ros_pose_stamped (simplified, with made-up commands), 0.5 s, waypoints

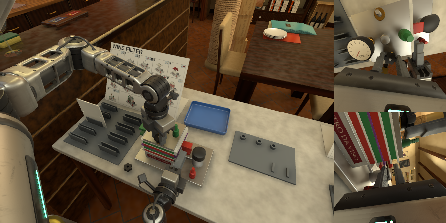R 433 88 97, 86 51 0, 0 0 100, 21. L 390 167 153, 0 0 -100, 8 -100 0, 31. Base. Camera 192 -179 662, 40 59 -70, 82 -57 -1
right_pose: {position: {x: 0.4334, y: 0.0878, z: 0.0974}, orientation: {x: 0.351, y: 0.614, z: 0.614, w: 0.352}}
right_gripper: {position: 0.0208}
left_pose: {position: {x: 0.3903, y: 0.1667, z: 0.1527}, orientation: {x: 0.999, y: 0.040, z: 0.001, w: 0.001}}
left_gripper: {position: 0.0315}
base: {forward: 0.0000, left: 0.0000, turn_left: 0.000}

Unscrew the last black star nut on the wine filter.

right_pose: {position: {x: 0.4334, y: 0.0877, z: 0.0976}, orientation: {x: 0.351, y: 0.613, z: 0.614, w: 0.352}}
left_pose: {position: {x: 0.3904, y: 0.1668, z: 0.1526}, orientation: {x: 0.832, y: 0.554, z: 0.001, w: 0.000}}
left_gripper: {position: 0.0004}
base: {forward: 0.0001, left: 0.0000, turn_left: 0.000}
